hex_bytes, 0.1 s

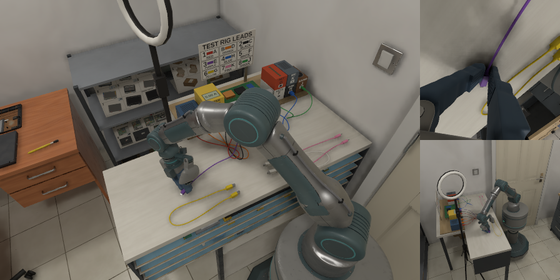R -135 861 554, 25 95 -20, 78 -32 -55, 12. Base. Camera 873, -4 73 68, 100 6 0

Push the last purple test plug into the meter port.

7FE80C7D6800800800FFF800800800
